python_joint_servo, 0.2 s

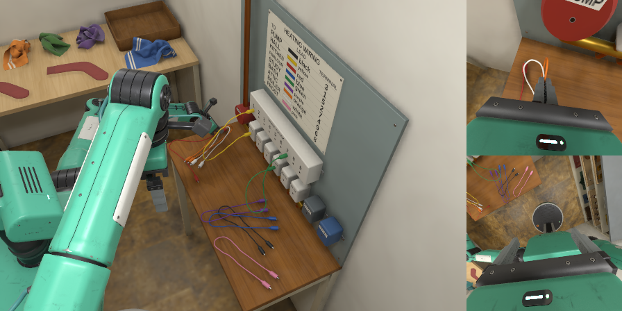R joints 160 13 -103 80 -24 107 -111, 348 6 1533, 0 0 -100, 0 -100 0, 110. L joints 3 80 -20 74 75 -33 14, 550 788 882, 58 22 -79, 35 -94 0, 3. Torso joints 690. Base. Camera 417 -467 2110, 10 66 -74, 99 -16 -1
right.servo_j([2.789, 0.227, -1.802, 1.392, -0.412, 1.861, -1.941])
right.gripper.move(0.110)
left.servo_j([0.048, 1.393, -0.354, 1.295, 1.313, -0.573, 0.241])
left.gripper.move(0.003)
torso.move(0.690)
base.move(0.000, 0.000, 0.000)

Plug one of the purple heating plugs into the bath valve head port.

right.servo_j([2.788, 0.227, -1.803, 1.392, -0.413, 1.861, -1.941])
left.servo_j([-0.068, 1.557, -0.349, 1.389, 1.417, -0.508, 0.320])
left.gripper.move(0.000)
